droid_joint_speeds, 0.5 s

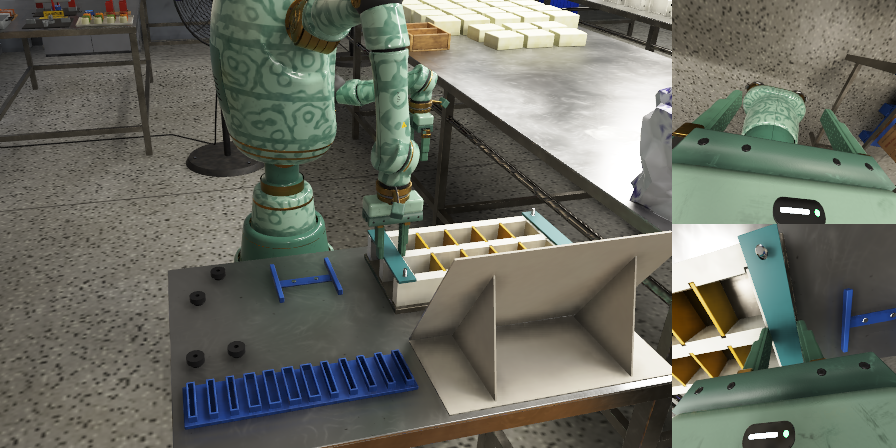R joints -13 117 -68 106 -12 11 16, 123 -607 880, 1 -1 -100, -100 0 -1, 36. L joints 28 -6 -38 87 63 -139 94, 412 13 836, 0 0 -100, 0 -100 0, 110. Torso joints 377. Base. Camera -263 -1676 1545, 22 86 -47, 97 -24 1

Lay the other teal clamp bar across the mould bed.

[-0.01, 0.03, 0.00, 0.05, 0.02, -0.04, 0.02, 0.77, 0.00, 0.01, 0.00, 0.01, 0.00, 0.00, 0.00, 0.00, 0.000, 0.000, 0.000, 0.000]
